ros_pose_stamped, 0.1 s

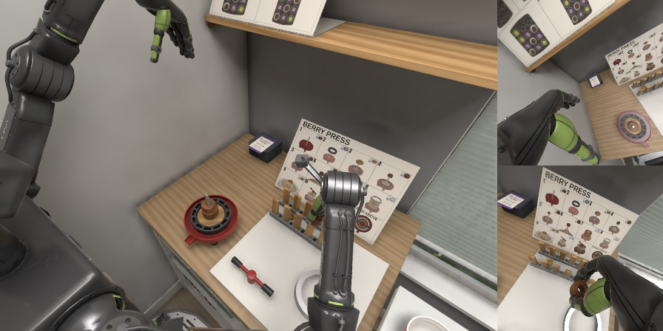R 517 -329 1091, -18 27 -94, 95 -20 -24, 27, tips 16 24 124, 24 65 125, 7 69 126, -11 43 56, -22 42 51. L 499 92 1440, -22 -3 -97, -97 -9 22, 96, tips 15 12 123, 21 -106 124, 4 -106 125, -13 -107 122, -28 -104 102. Base. Camera 107 -417 1651, 58 43 -69, 58 -81 -2
right_pose: {position: {x: 0.5168, y: -0.3288, z: 1.0909}, orientation: {x: -0.775, y: -0.609, z: -0.012, w: 0.166}}
right_gripper: {position: 0.0275}
right_thumb: {thumb_x: 0.0156, thumb_y: 0.0244, thumb_z: 0.1244}
right_index: {index_x: 0.0237, index_y: 0.0649, index_z: 0.1253}
right_middle: {middle_x: 0.0067, middle_y: 0.0688, middle_z: 0.1256}
right_ring: {ring_x: -0.0105, ring_y: 0.0430, ring_z: 0.0561}
right_little: {little_x: -0.0218, little_y: 0.0417, little_z: 0.0507}
left_pose: {position: {x: 0.4992, y: 0.0921, z: 1.4397}, orientation: {x: 0.733, y: -0.671, z: -0.072, w: 0.087}}
left_gripper: {position: 0.0960}
left_thumb: {thumb_x: 0.0151, thumb_y: 0.0120, thumb_z: 0.1231}
left_index: {index_x: 0.0211, index_y: -0.1056, index_z: 0.1242}
left_middle: {middle_x: 0.0040, middle_y: -0.1062, middle_z: 0.1253}
left_ring: {ring_x: -0.0125, ring_y: -0.1069, ring_z: 0.1215}
left_little: {little_x: -0.0281, little_y: -0.1044, little_z: 0.1022}
base: {forward: 0.0000, left: 0.0000, turn_left: 0.000}

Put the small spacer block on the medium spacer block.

right_pose: {position: {x: 0.4994, y: -0.2764, z: 1.1006}, orientation: {x: -0.772, y: -0.611, z: -0.010, w: 0.175}}
right_gripper: {position: 0.0125}
right_thumb: {thumb_x: 0.0166, thumb_y: 0.0413, thumb_z: 0.1204}
right_index: {index_x: 0.0226, index_y: 0.0573, index_z: 0.1231}
right_middle: {middle_x: 0.0064, middle_y: 0.0590, middle_z: 0.1225}
right_ring: {ring_x: -0.0099, ring_y: 0.0426, ring_z: 0.0560}
right_little: {little_x: -0.0210, little_y: 0.0409, little_z: 0.0512}
left_pose: {position: {x: 0.4996, y: 0.0922, z: 1.4395}, orientation: {x: 0.733, y: -0.671, z: -0.072, w: 0.088}}
base: {forward: 0.0000, left: -0.0001, turn_left: 0.000}
